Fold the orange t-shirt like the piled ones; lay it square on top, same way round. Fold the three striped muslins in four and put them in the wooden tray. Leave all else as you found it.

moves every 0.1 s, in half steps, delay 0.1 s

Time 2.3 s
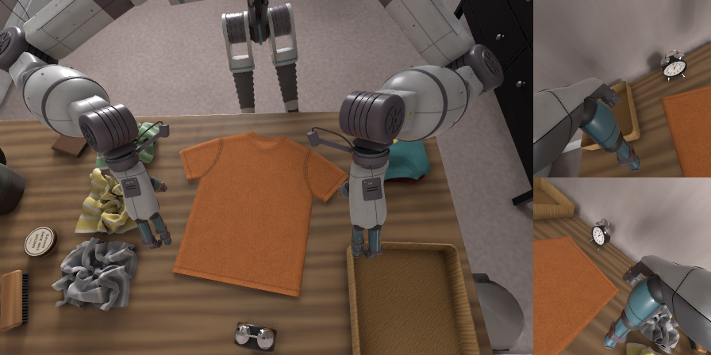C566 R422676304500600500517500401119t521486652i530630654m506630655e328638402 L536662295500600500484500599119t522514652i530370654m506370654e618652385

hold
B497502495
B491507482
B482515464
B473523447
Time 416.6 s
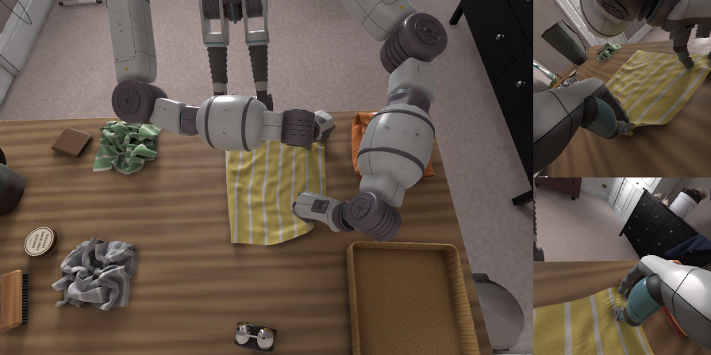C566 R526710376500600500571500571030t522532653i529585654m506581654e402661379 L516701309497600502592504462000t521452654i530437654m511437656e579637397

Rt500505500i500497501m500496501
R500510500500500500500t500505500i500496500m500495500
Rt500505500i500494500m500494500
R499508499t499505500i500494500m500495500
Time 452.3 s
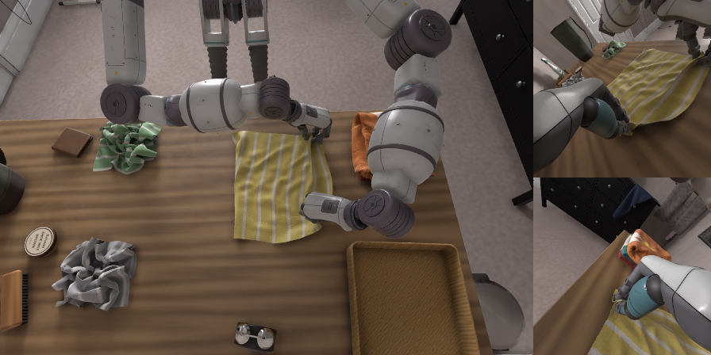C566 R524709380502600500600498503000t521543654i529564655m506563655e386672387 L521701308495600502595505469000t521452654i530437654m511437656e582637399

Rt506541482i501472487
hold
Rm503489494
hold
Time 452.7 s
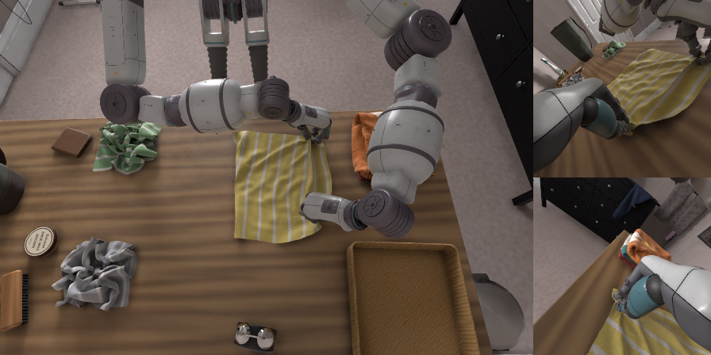C566 R524710380502600500600498503000t521547653i530564655m504561654e385672388 L521701308495600502595505469000t521452654i530437654m511437656e582637399

R500506500m502488494
hold
hold
Rt506539482
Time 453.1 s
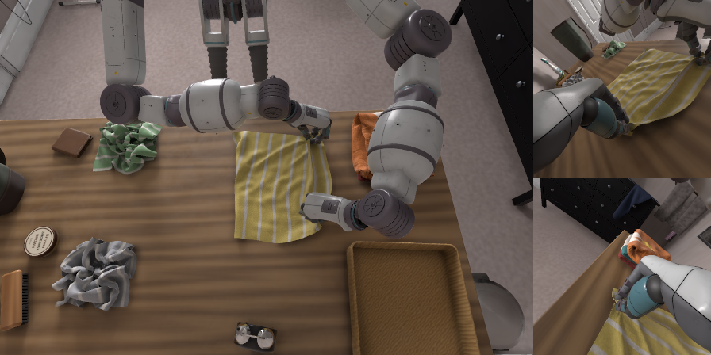C566 R524710380502600500600498503000t520547653i530564655m503560654e385672388 L521701308495600502595505469000t521452654i530437654m511437656e582637399

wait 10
R500504500
R500502500
R500496500i498471486
R500490500
R501486499
R501482499
R500482500
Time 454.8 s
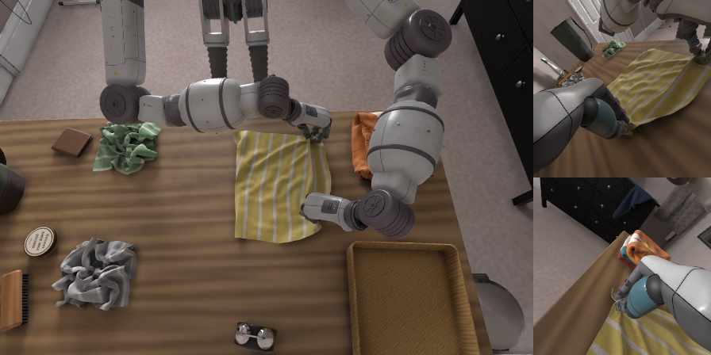C566 R524708380502600500600498503000t521547653i531564655m503560654e385672387 L521701308495600502595505469000t521452654i530437654m511437656e582637399

R500482500
R500484500
R501482501
R501482501
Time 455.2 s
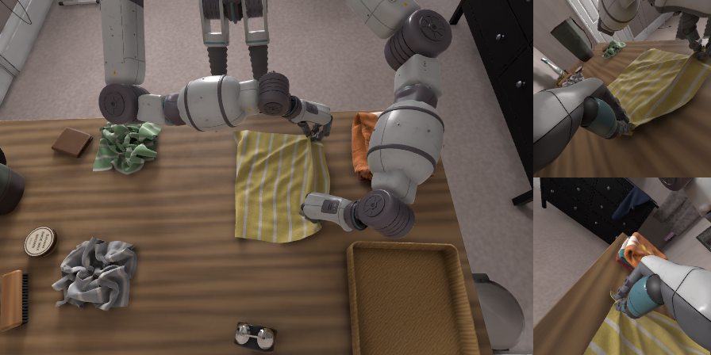C566 R524704380502600500600498503000t521547653i531564655m503560654e386670386 L521701308495600502595505469000t521452654i530437654m511437656e582637399

R500482500
R500484500
R500486500
R500488500
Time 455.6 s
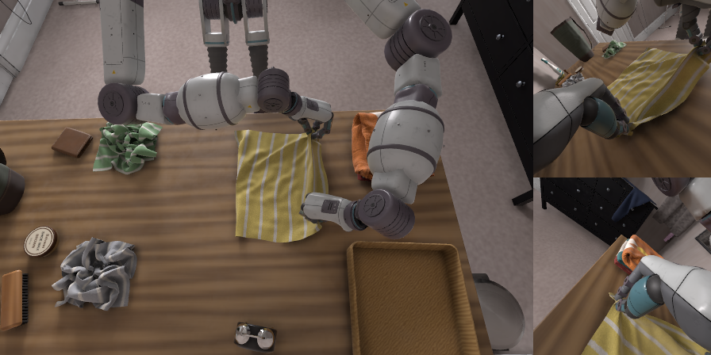C566 R524701380502600500600498503000t521547653i531564655m503560654e386669385 L521701308495600502595505469000t521452654i530437654m511437656e582637399

R500492500
R500496500
hold
hold
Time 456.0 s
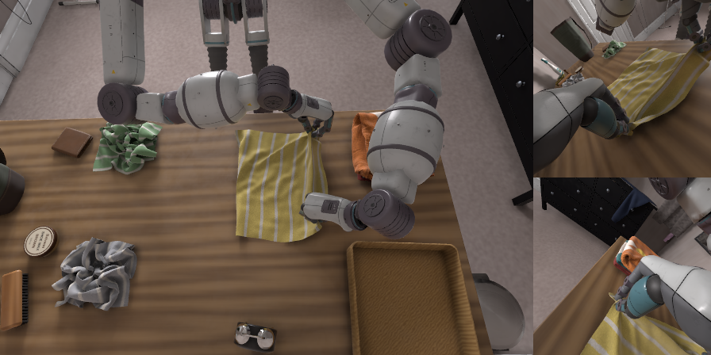C566 R524699380502600500600498503000t521547653i531564655m503560654e386668385 L521701308495600502595505469000t521452654i530437654m511437656e582637399

hold
hold
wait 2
R497492500 L499490499
R496484499 L497480497
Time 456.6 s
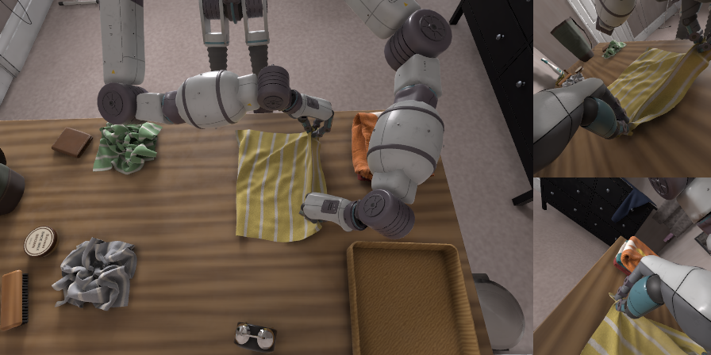C566 R524699380502600500600498503000t521547653i531564655m503560654e386668385 L521701308495600502595505469000t521452654i530437654m511437656e582637399

R491472497 L494464497
R489466497501500501500 L494458497501500501500
R486458497 L491448494500500503500
R486456497500500503500 L491442494
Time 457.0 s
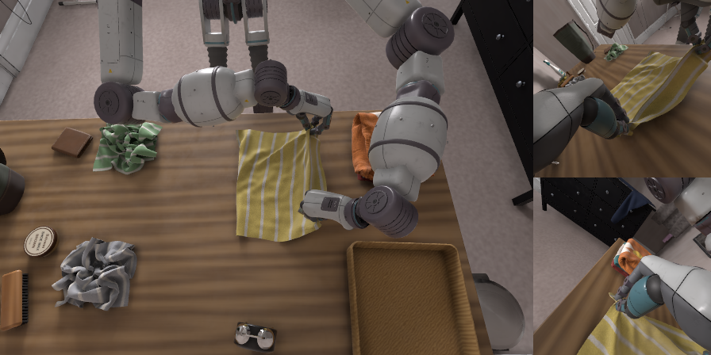C566 R522693380502600500600498503000t521547653i531564655m503560654e385666383 L520693308495600502595506469000t521452654i530437654m511437656e583635398

R484454496 L490438493500500503500e501474490
R484452496 L491438494
R483452497 L491440494
R484452496 L490440493501500501500
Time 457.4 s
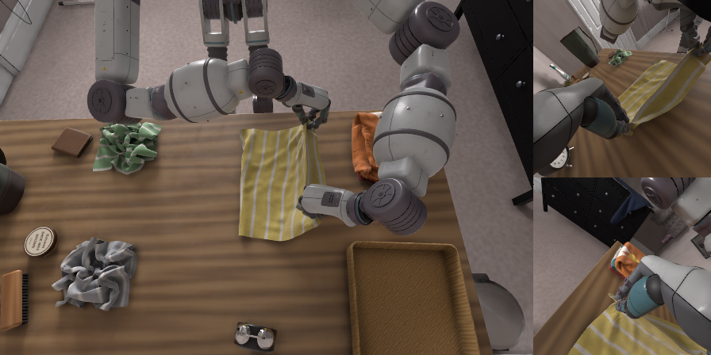C566 R519684379501600500600499503000t521547653i531564655m503560654e384662381 L518681306493600502595507469000t521452654i530437654m511437656e583631397

R487452496 L490440493501502504500
R491452497501500501500 L491440494
R491452497e501466482 L494438494501500504500e498474490
R494448497 L494438494501500504500e498472490
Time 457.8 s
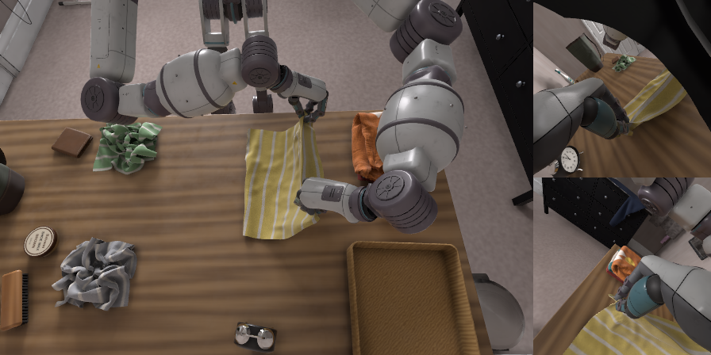C566 R517676379501600500600499503000t521547653i531564655m503560654e383657378 L517671305491600503594509468000t521452654i530437654m511437656e582627395

R493450499 L496438496501500504500
R493450499 L494440497503500506500
R494450497 L494438494503500506500
R496448499 L494440494503500506500
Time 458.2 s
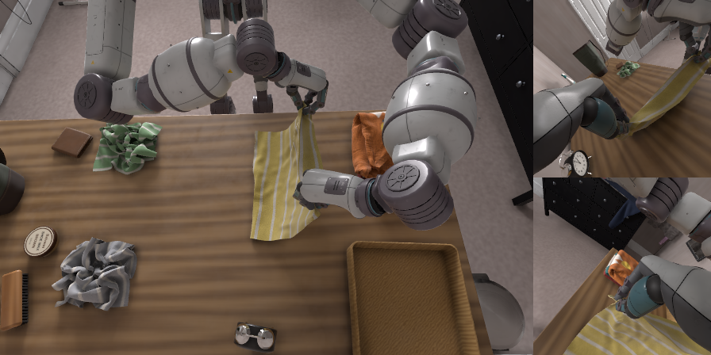C566 R515664378500600500600500503000t521547653i531564655m503560654e383651375 L515657305488599504594513469000t521452654i530437654m511437656e582622393

R496452499 L494440494501500504500
R496452499 L496438496500500506500e497474492
R494450497 L494438497502500507500e496472490
R494450500 L496440496
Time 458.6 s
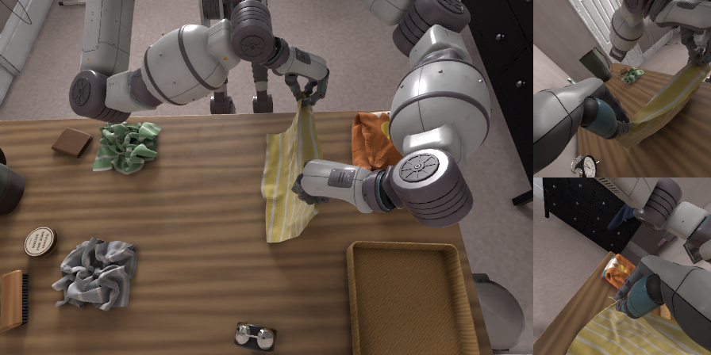C566 R514654378500600500600500503000t521547653i531564655m503560654e384646372 L514644304484599505594516469000t521452654i530437654m511437656e580618391

R496454499 L496444496501500504500
R497458497 L496450496501500504500
R496468499 L497460497501500504500
R496476499499500501500 L497472497
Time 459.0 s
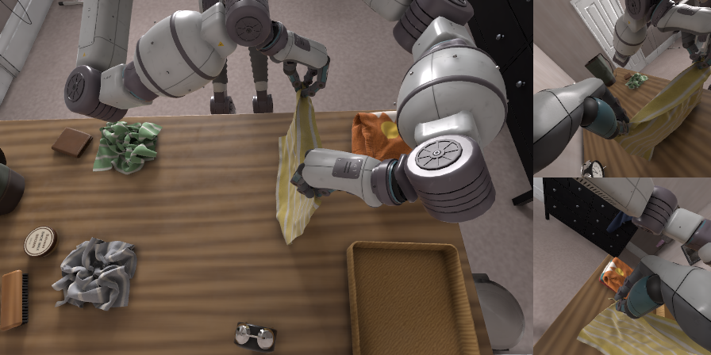C566 R513646378500600500600500503000t521547653i531564655m503560654e385641370 L513635303482598506593519469000t521452654i530437654m511437656e579614389

R499488499 L499486499501500501500
hold
L500500500
hold
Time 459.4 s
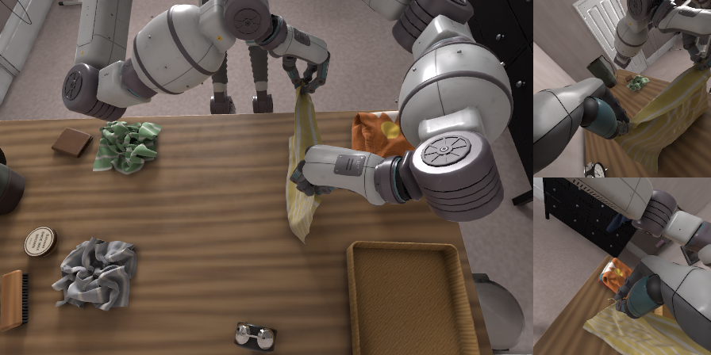C566 R513643378500600500600500503000t521547653i531564655m503560654e386639369 L513631303480598507593521469000t521452654i530437654m511437656e578613388

hold
hold
hold
hold
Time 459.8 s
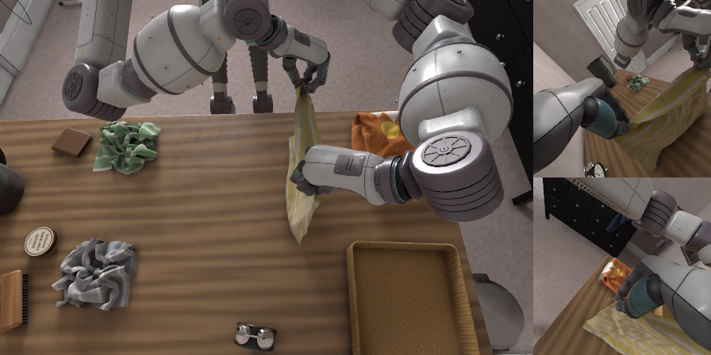C566 R513643378500600500600500503000t521547653i531564655m503560654e386639369 L513631303480598507593521469000t521452654i530437654m511437656e578613388

hold
hold
hold
hold
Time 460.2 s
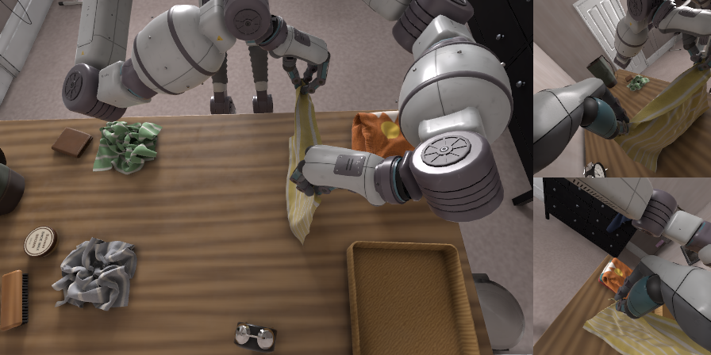C566 R513643378500600500600500503000t521547653i531564655m503560654e386639369 L513631303480598507593521469000t521452654i530437654m511437656e578613388

hold
hold
hold
hold
hold
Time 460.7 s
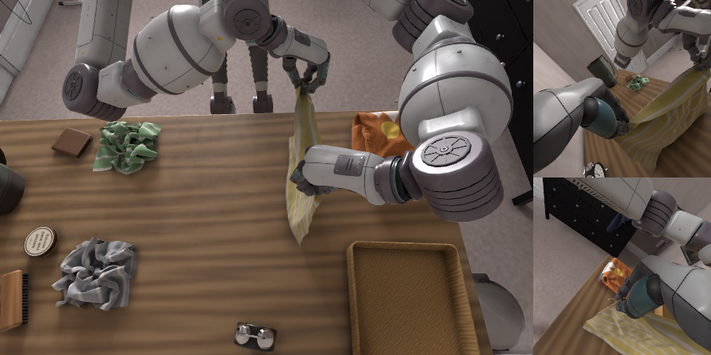C566 R513643378500600500600500503000t521547653i531564655m503560654e386639369 L513631303480598507593521469000t521452654i530437654m511437656e578613388

hold
hold
hold
hold
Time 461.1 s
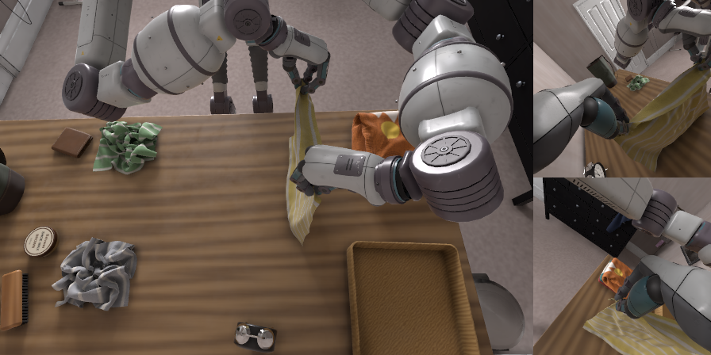C566 R513643378500600500600500503000t521547653i531564655m503560654e386639369 L513631303480598507593521469000t521452654i530437654m511437656e578613388

hold
hold
hold
hold
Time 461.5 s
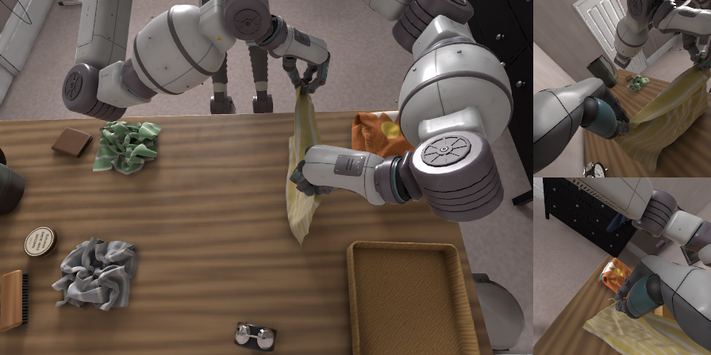C566 R513643378500600500600500503000t521547653i531564655m503560654e386639369 L513631303480598507593521469000t521452654i530437654m511437656e578613388

hold
R497492500 L494494500
R492484500 L492488500
R487474502 L483480500499500501500
R483472500 L475478500500500503500
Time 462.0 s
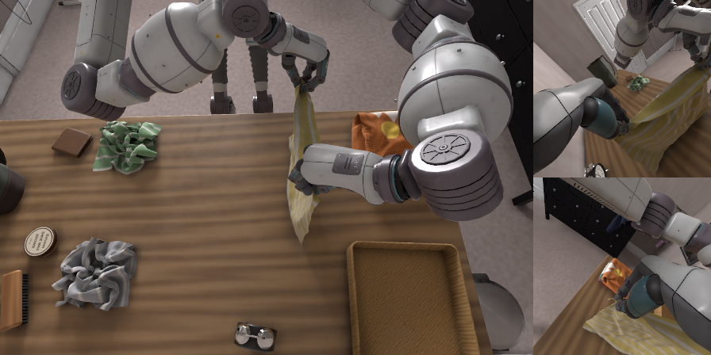C566 R512641378500600500600500503000t521547653i531564655m503560654e385638369 L512629303480598507593521469000t521452654i530437654m511437656e578612388

R475470500 L463480501e490490490
R465472499 L458488501
R458478501501500499500 L455496501
R455488501 L453502499
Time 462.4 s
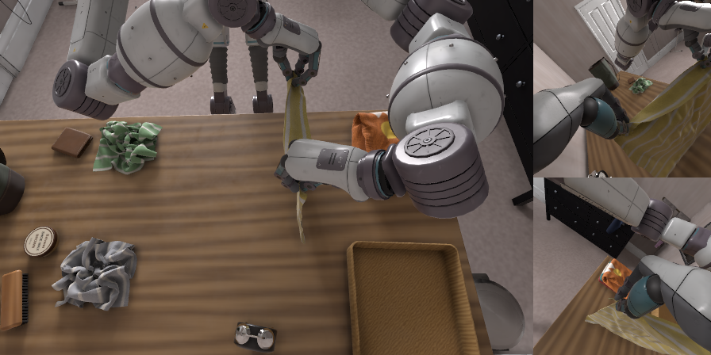C566 R507636378500600500600500503000t521547653i531564655m503560654e382635369 L504626303479598507593522469000t521452654i530437654m511437656e576611386

R455502501 L456510499500502500500
R455510501 L456518499
R456520499 L459524499499502499500
R459524499 L462528499499502499500e489508495
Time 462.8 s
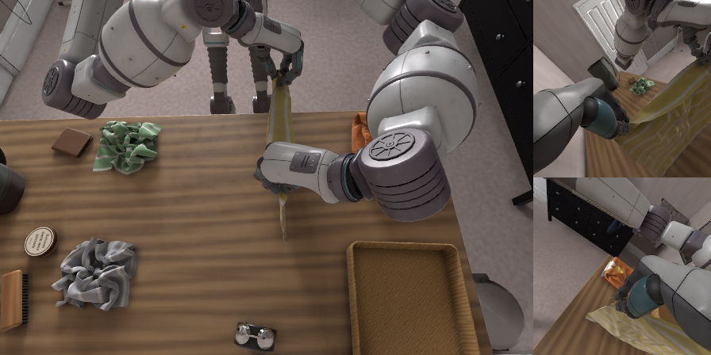C566 R497636378501600500600499503000t521547653i531564655m503560654e374637371 L496628303480598507592522468000t521452654i530437654m511437656e572613384

R462528502 L463528501497502497500
R463530501 L465530499499502496500
R465532502 L466532500
R465534499 L466532500500502497500
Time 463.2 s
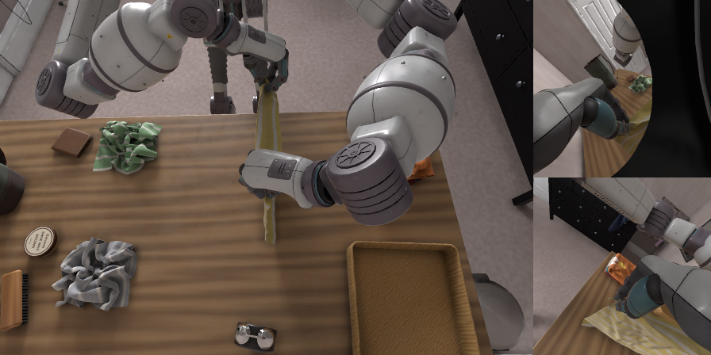C566 R491641378501600500600499503000t521547653i531564655m503560654e365641374 L489633303482598506592519467000t521452654i530437654m511437656e569614382

R466532500 L466532500497502497500
R466534500 L466534500497504497500
R466534500 L466534500
R466534500 L467534499500502497500
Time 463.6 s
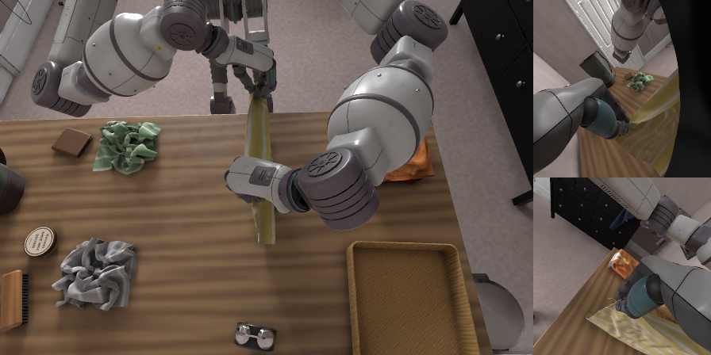C566 R483648378501600500600499503000t521547653i531564655m503560654e357645379 L482641303484599505592517465000t521452654i530437654m511437656e566617381

R469534500 L467534499499502496500e484508493
R469534500 L469534500e487504493
R467536502 L469534500497502497500
R467536502 L469534500
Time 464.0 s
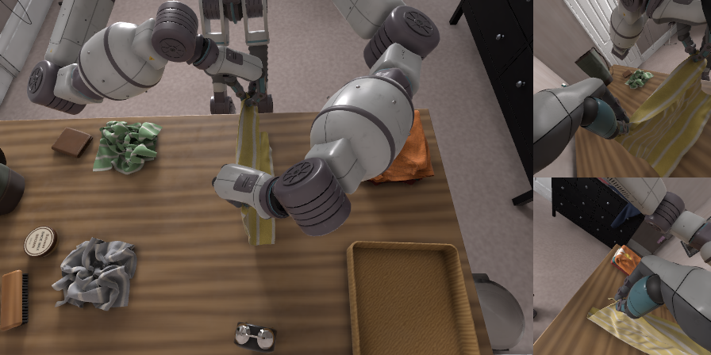C566 R477654378501600500600499503000t521547653i531564655m503560654e350649384 L476647303486599505592515464000t521452654i530437654m511437656e563619379

R469536500 L467536502499502496500
R467536499 L469536500
R467536499 L467534499499502496500
R466536500 L470534499
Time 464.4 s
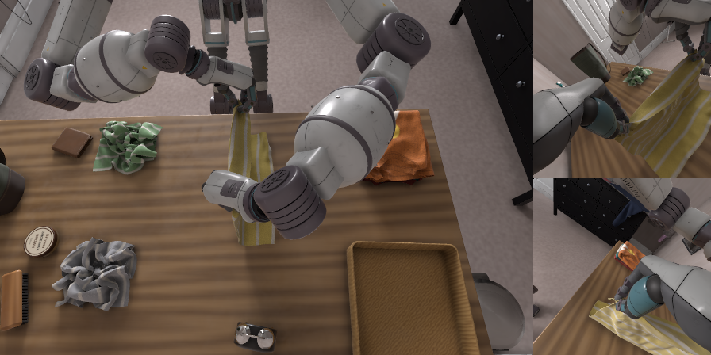C566 R471662378501600500600499503000t521547653i531564655m503560654e342652390 L470654303489599504592512463000t521452654i530437654m511437656e559622378

R469534500 L469532500497502497500
R469536500 L467534502
R469536500 L467534502497502497500
R467536502 L469538500499502496500e480508492
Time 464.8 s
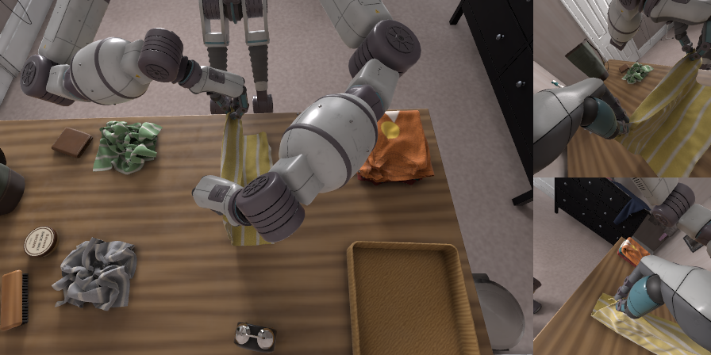C566 R464670378500600500600499503000t521547653i531564655m503560654e335655396 L463661303491600503592510462000t521452654i530437654m511437656e555625376

R467534502 L467534499e479504490
R467536502 L467534499500502497500
R467536499 L469534500497502497500
R469536500 L469536500497502497500
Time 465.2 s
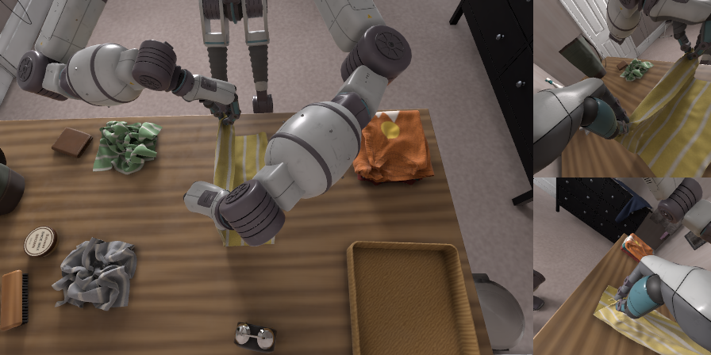C566 R457677378500600500600500503000t521547653i531564655m503560654e329657403 L456669303493600503592507460000t521452654i530437654m511437656e551627375

R469534500 L469532500497502497500
R469536500e468498530 L469534500
R469534500 L470532499499502496500
R473530499 L475530500
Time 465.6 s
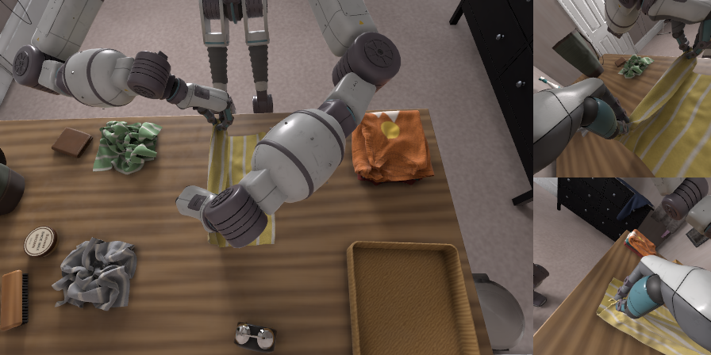C566 R451684378500600500600500503000t521547653i531564655m503560654e322658410 L450675303495600502591505459000t521452654i530437654m511437656e546630373

R479522502 L480522500
R486516500 L486516500
R493508502 L493508499
L497502500
